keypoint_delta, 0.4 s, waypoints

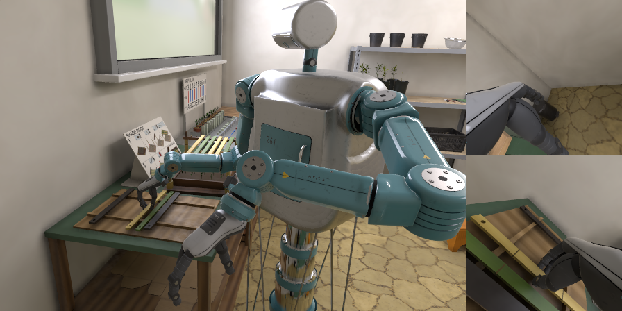R -330 624 1189, 0 100 0, -98 0 20, 13, tips 15 33 126, 22 61 127, 3 61 126. L -43 404 487, 0 100 0, 80 0 60, 96, tips 15 12 123, 21 -106 124, 4 -106 125. Base. Camera 1456, 1 32 95, 100 -3 0

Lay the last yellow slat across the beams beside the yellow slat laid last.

R499488501488500502514500497t499516496i499493499m500494498 L500500500
